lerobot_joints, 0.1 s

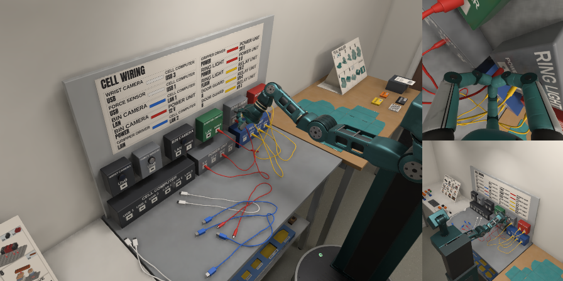R joints 95 75 35 34 -94 53, 83 -717 173, -3 -64 -77, -88 -34 32, 1, tips 0 -10 137, 5 3 134, -9 5 138. Torso joints 535. Base. Camera 1029 17 976, -57 -56 -61, -70 71 1
{"j1.pos": 95.0, "j2.pos": 75.2, "j3.pos": 35.0, "j4.pos": 34.4, "j5.pos": -94.1, "j6.pos": 53.2, "grip.pos": 0, "thumb_x.pos": 0.0, "thumb_y.pos": -9.9, "thumb_z.pos": 137.4, "index_x.pos": 4.8, "index_y.pos": 2.7, "index_z.pos": 134.2, "middle_x.pos": -9.0, "middle_y.pos": 5.2, "middle_z.pos": 137.8, "t1.pos": 534.8, "forward.pos": 0.0, "left.pos": 0.0, "turn_left.pos": 0.0}

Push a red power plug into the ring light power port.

{"j1.pos": 95.0, "j2.pos": 77.5, "j3.pos": 29.2, "j4.pos": 34.4, "j5.pos": -90.3, "j6.pos": 50.7, "grip.pos": 0, "thumb_x.pos": 0.0, "thumb_y.pos": 2.1, "thumb_z.pos": 128.8, "index_x.pos": -6.2, "index_y.pos": -3.7, "index_z.pos": 125.6, "middle_x.pos": 6.0, "middle_y.pos": -3.3, "middle_z.pos": 124.3, "t1.pos": 534.8, "forward.pos": 0.0, "left.pos": 0.0, "turn_left.pos": 0.0}
